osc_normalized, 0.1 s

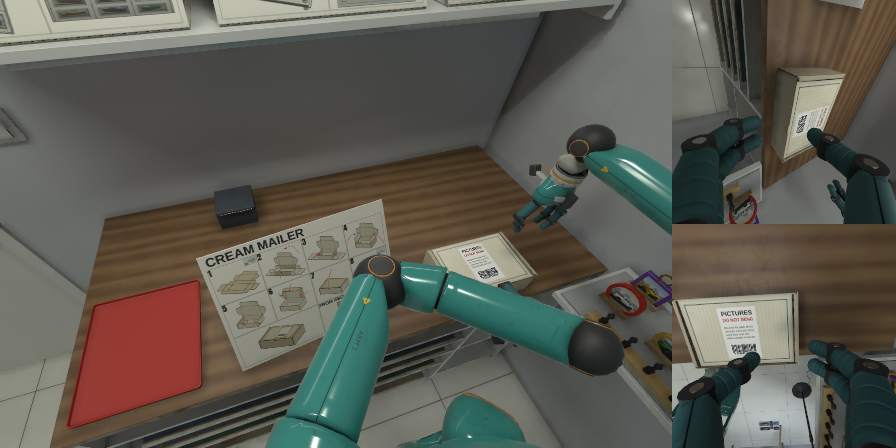R 596 -268 1037, 0 0 -100, 33 -95 0, 52, tips 0 -35 145, 12 34 146, -12 34 147. L 386 -155 995, 61 -3 -79, 75 33 57, 50, tips 0 34 145, 12 -33 147, -12 -33 147. Base. Camera 82 197 1605, 65 2 -76, 5 -100 1

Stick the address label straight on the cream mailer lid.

done
